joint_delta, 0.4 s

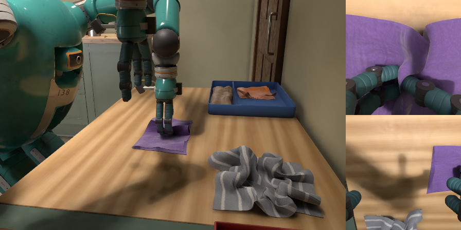R joints 144 91 -106 117 110 -83 -41, 448 -285 183, 1 0 -100, -1 100 0, 100, tips 0 -59 146, 12 58 146, -12 58 147. L joints 130 22 -104 82 108 -62 -9, 474 -102 16, 1 -4 -100, 0 100 -4, 0, tips 0 7 140, 12 -12 144, -12 -8 143. Torso joints 371. Base. Camera 626 -845 318, -17 93 -32, 98 18 -1

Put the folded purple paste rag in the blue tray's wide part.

R500500500499500500499501t500500500i500500500m500500500 L497495502495498503501499t500499502i500505499m500502500 B500500500
